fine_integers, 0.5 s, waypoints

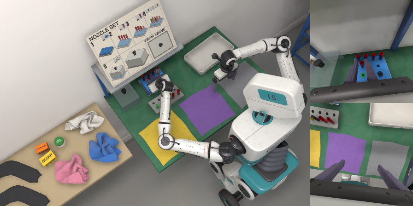R 371 -24 175, 0 0 -100, 0 -100 0, 128. L 714 264 96, 77 0 -64, 0 -100 0, 25. Base. Camera -244 720 1763, 42 -20 -88, -58 -81 -9
37137,-2377,17472,-31406,-8,6,12800,71378,26397,9597,-28423,-35,-13327,2472,0,0,0

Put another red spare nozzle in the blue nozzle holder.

37140,-2378,17468,-31407,-7,4,12800,63084,23279,10009,-28437,-22,-13311,2472,0,-3,-2
